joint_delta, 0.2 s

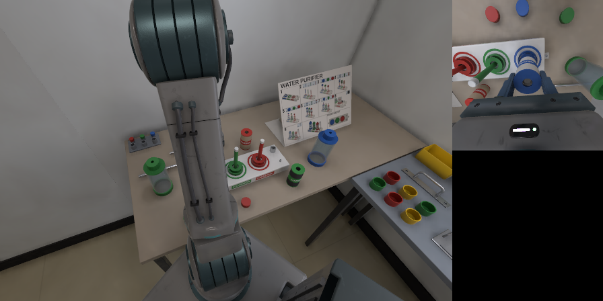R joints 34 15 -11 132 4 34 -18, 317 -250 1015, -1 -1 -100, 50 87 -1, 50. Torso joints 601. Base. Head -52 49. Camera -28 88 1610, 40 -52 -76, -79 -61 0

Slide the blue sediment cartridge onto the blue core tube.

R505520505508509471492496 B500500500 E500500
